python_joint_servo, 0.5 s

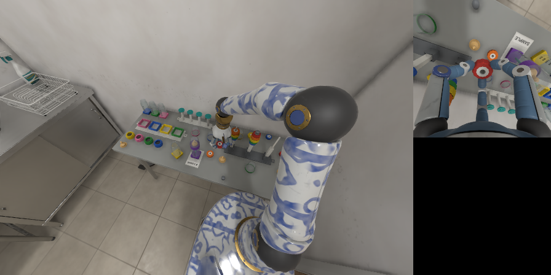R joints -12 26 27 109 -15 49 -36, 418 236 985, -1 0 -100, 14 99 0, 33, tips 0 -24 146, 22 12 146, -21 12 147. Torso joints 576. Base. Camera 10 174 1592, 56 19 -80, 32 -95 0
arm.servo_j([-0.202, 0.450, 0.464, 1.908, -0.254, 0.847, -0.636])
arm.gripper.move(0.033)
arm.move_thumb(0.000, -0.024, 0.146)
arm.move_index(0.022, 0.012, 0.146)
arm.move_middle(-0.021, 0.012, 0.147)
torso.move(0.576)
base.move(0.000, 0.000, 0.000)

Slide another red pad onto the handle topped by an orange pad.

arm.servo_j([-0.088, 0.456, 0.422, 1.633, -0.198, 1.102, -0.721])
arm.gripper.move(0.018)
arm.move_thumb(0.000, -0.016, 0.143)
arm.move_index(0.012, 0.006, 0.142)
arm.move_middle(-0.010, 0.006, 0.142)
